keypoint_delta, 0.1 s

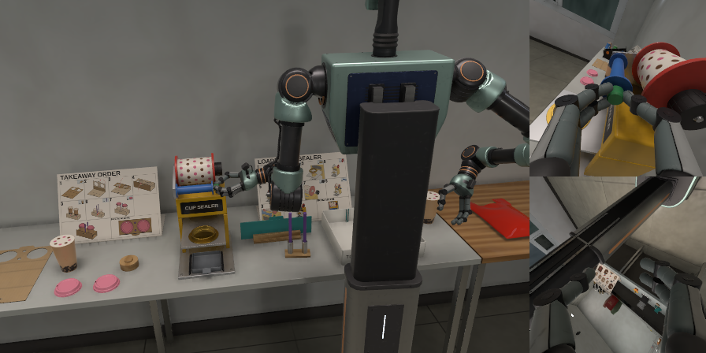R 588 729 1251, -53 58 -61, 75 66 -2, 63, tips 0 -41 145, 12 39 147, -12 40 147. L -194 697 1448, -98 17 -9, -15 -35 93, 12, tips 0 14 144, 12 -14 146, -12 -16 146. Base. Camera 1760, -1 42 91, 100 3 0

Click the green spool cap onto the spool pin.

R499499499497498501503504501t500500500i500501500m500501500 L500499499503505489499496512t500472484i500521490m500521491 B500500500
